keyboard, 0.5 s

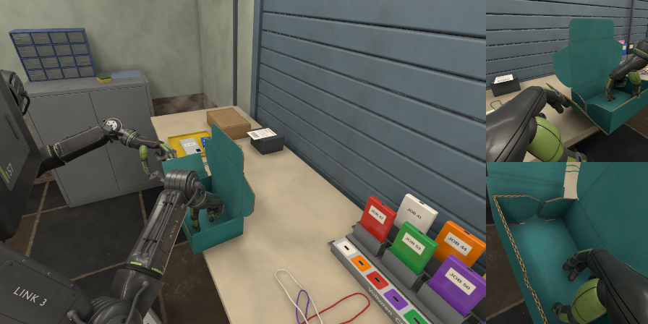R -106 570 541, -5 99 -11, 47 12 88, 51, tips 15 19 124, 26 91 125, 7 77 127, -10 40 66, -22 39 59. L -275 510 739, 41 75 -52, -91 36 -21, 77, tips 15 -1 125, 23 -93 126, 6 -91 125, -10 -40 66, -22 -39 59. Base. Camera 592, 1 55 84, 100 -2 0

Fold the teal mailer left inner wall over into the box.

R> x4 index -2 -15 1 middle 0 -2 -1 L> d37 r25 s38 i16 e13 l6 x15 thumb 0 -5 0 index 1 7 0 middle 0 6 0
